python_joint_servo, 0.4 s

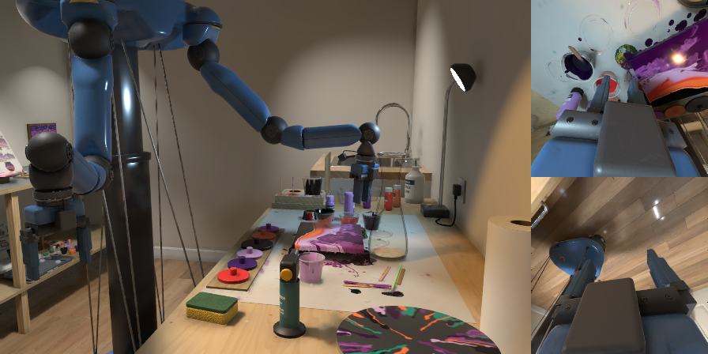R joints 45 9 104 0 -113 -45, 360 -504 130, 1 1 -100, 1 -100 -1, 94. L joints 22 38 57 -1 -99 -36, 587 425 127, -8 -1 -100, -23 -97 3, 34. Torso joints 757. Base. Camera 1158 -909 426, -58 80 -15, 81 59 -1
right.servo_j([0.788, 0.155, 1.810, 0.004, -1.965, -0.792])
right.gripper.move(0.094)
left.servo_j([0.392, 0.663, 0.987, -0.017, -1.736, -0.629])
left.gripper.move(0.034)
torso.move(0.757)
base.move(0.000, 0.000, 0.000)

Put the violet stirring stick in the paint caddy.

right.servo_j([0.806, 0.162, 1.794, 0.011, -1.957, -0.807])
left.servo_j([0.383, 0.641, 1.042, -0.022, -1.764, -0.620])
base.move(0.037, 0.075, -0.019)
